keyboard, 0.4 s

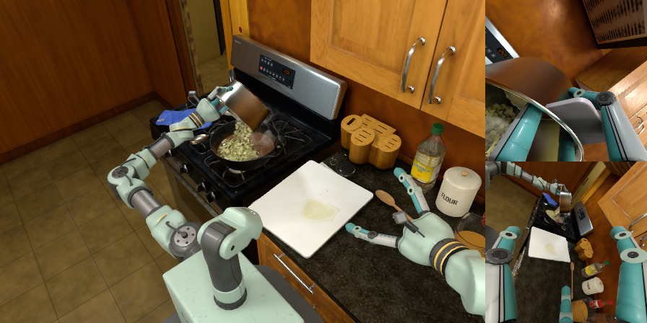R 235 596 508, -30 30 90, 93 -13 35, 142, tips 0 -82 147, 71 41 147, -71 41 147. L -108 708 1219, 79 -32 52, -26 -95 -19, 0, tips 0 11 144, 5 -2 147, -4 -2 147. Camera 1061, -6 65 76, 100 9 0

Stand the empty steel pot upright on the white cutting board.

L> a11 f4 s7 i2 q2 l4 z38
